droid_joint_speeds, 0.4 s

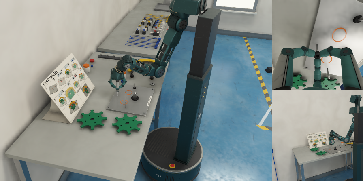R joints -59 17 107 -33 -98 -136, 342 320 68, 0 0 -100, -100 -4 0, 15, tips 0 -17 135, 13 8 135, -13 7 135. Torso joints 711. Base. Camera -468 1559 1053, 39 -73 -56, -87 -49 2

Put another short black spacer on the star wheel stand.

[0.02, -0.04, -0.09, 0.04, 0.11, 0.06, 1.00, 0.000, 0.000, 0.000, 0.000, 0.000, 0.000, 0.000, 0.000, 0.000, 0.000, 0.000, 0.000, 0.000]
